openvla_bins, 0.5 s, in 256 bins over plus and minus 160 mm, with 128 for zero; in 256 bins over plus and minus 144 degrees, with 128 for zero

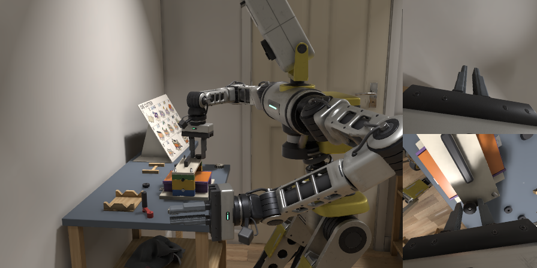R -12 79 1512, 2 98 21, -91 -7 41, 33. L -54 169 839, -99 5 -11, -2 -98 -21, 13. Base. Camera 511, -2 -98 -21

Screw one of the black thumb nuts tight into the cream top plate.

130 128 128 127 72 116 77 128 128 128 128 128 128 30 128 128 128
